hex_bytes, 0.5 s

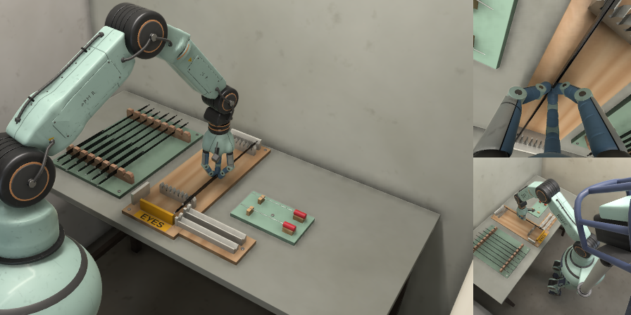R -12 952 1266, 0 100 0, -84 0 55, 0, tips 0 -10 146, 6 4 146, -5 4 146. Base. Camera 989, 3 58 82, 100 -5 0

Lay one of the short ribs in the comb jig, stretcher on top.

7F98078587F08177FFE7D8006E785F9178A788D6E88A7893800800800
